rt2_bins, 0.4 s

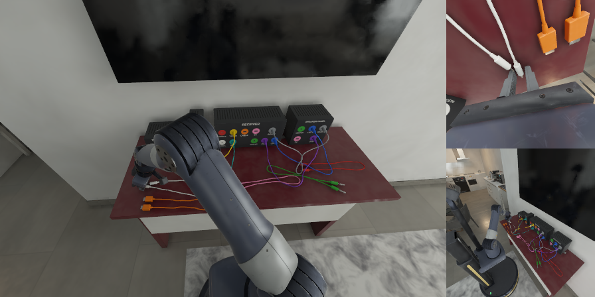R 477 443 15, 10 36 -93, -97 26 0, 22. Base. Head -6 46. Camera 21 147 676, 69 -7 -72, -10 -100 0

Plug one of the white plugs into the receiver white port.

0 126 120 128 128 128 128 205 128 128 128 128 128
